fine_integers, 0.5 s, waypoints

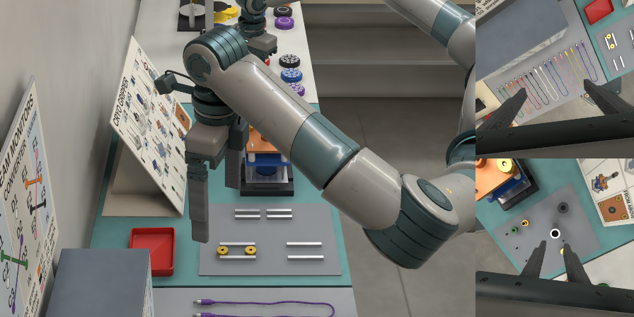R 678 -266 921, 0 0 -100, 95 -30 0, 38. L 452 560 1212, 0 0 -100, 0 -100 0, 128. Base. Camera 105 1450 1979, 27 -77 -58, -94 -34 1
67772,-26633,92134,-25298,-18569,22,3832,45161,56004,121170,31408,23,-29,12800,0,0,0

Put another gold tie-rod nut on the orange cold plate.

69690,-32228,88064,-21038,-23331,-64,3832,45158,56023,121155,31415,24,-18,12800,3,-6,3
